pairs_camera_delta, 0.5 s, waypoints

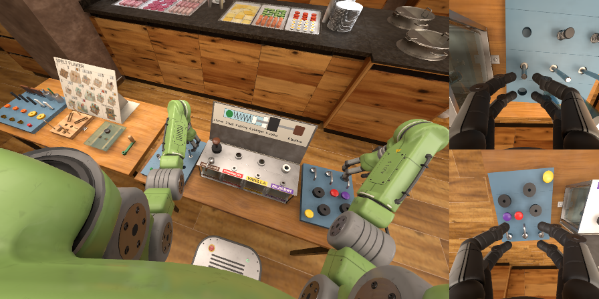R 495 105 643, 0 54 84, -95 -27 18, 46, tips 18 -31 147, 18 31 146, -18 31 146, -18 -31 146. L -181 -19 890, 0 55 84, -95 -27 18, 26, tips 18 21 147, 18 -21 147, -18 -20 147, -18 21 146. Base. Camera 832, 0 -55 -84

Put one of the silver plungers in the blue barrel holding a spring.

R: grip=+1 thumb thumb_x=+0 thumb_y=+0 thumb_z=+0 index index_x=+0 index_y=+1 index_z=+0 middle middle_x=+0 middle_y=+1 middle_z=+0 ring ring_x=+0 ring_y=-1 ring_z=+0 | L: position x=-1 y=+4 z=+6 rotation rx=+0.2 ry=-0.1 rz=+0.0 grip=-7 thumb thumb_x=+0 thumb_y=-4 thumb_z=+0 index index_x=+0 index_y=+5 index_z=+0 middle middle_x=+0 middle_y=+4 middle_z=+0 ring ring_x=+0 ring_y=-3 ring_z=+0 | base forward=+0 left=+0 turn_left=+0.0
